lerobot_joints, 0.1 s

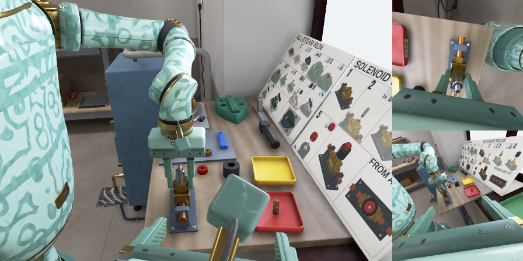R joints 17 55 2 111 -87 87 -82, 435 -249 236, 17 92 -36, 98 -20 -4, 110. L joints 88 27 -99 117 105 -98 -152, 376 71 76, -1 -1 -100, -100 6 1, 33. Torso joints 297. Camera 421 -467 465, -1 90 -45, 100 -1 -5
{"right_j1.pos": 17.2, "right_j2.pos": 55.3, "right_j3.pos": 1.6, "right_j4.pos": 111.4, "right_j5.pos": -86.6, "right_j6.pos": 87.4, "right_j7.pos": -82.0, "right_grip.pos": 100, "left_j1.pos": 87.7, "left_j2.pos": 27.1, "left_j3.pos": -99.2, "left_j4.pos": 117.4, "left_j5.pos": 104.7, "left_j6.pos": -98.2, "left_j7.pos": -151.6, "left_grip.pos": 30, "t1.pos": 297.3}

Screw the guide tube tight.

{"right_j1.pos": 17.2, "right_j2.pos": 55.3, "right_j3.pos": 1.6, "right_j4.pos": 111.4, "right_j5.pos": -86.6, "right_j6.pos": 87.4, "right_j7.pos": -82.0, "right_grip.pos": 100, "left_j1.pos": 87.8, "left_j2.pos": 27.0, "left_j3.pos": -99.1, "left_j4.pos": 117.3, "left_j5.pos": 104.9, "left_j6.pos": -98.2, "left_j7.pos": -151.6, "left_grip.pos": 41, "t1.pos": 297.3}
